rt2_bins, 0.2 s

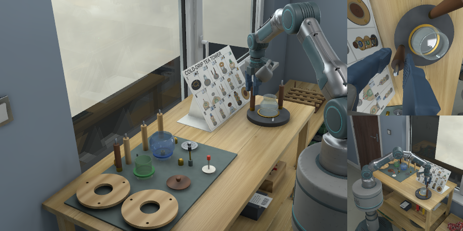R 547 -443 123, 1 -1 -100, -91 42 -1, 31. Base. Camera -190 1222 946, 52 -72 -46, -82 -57 -4

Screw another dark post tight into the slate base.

0 128 124 128 128 129 215 168 128 128 128
